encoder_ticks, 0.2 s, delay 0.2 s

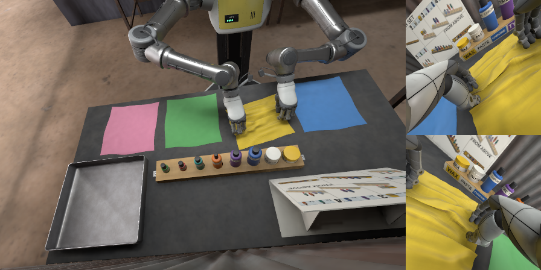R joints 83 49 -80 97 -122 64 -112, 662 -87 16, -1 0 -100, 99 11 -1, 27, tips 15 31 133, 24 72 135, 6 76 135, -11 73 132. L joints 57 40 -61 119 33 -98 85, 628 96 16, 0 0 -100, -99 -12 0, 17, tips 16 -35 133, 24 -67 135, 7 -69 135, -11 -68 131. Torso joints 637. Base. Camera 1118 -180 759, -50 -8 -86, 6 99 -12
2989,2606,1137,3147,658,2775,777,27,15,31,133,24,72,135,6,76,135,-11,73,132,2691,2505,1358,3405,2422,938,3012,17,16,-35,133,24,-67,135,7,-69,135,-11,-68,131,637,0,0,2048

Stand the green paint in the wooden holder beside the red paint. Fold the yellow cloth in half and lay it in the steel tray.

2995,2611,1140,3149,670,2780,771,39,14,22,134,25,79,135,6,80,135,-11,80,132,2695,2511,1370,3414,2433,937,3007,31,14,-26,134,25,-75,135,7,-76,135,-11,-76,131,637,0,0,2048
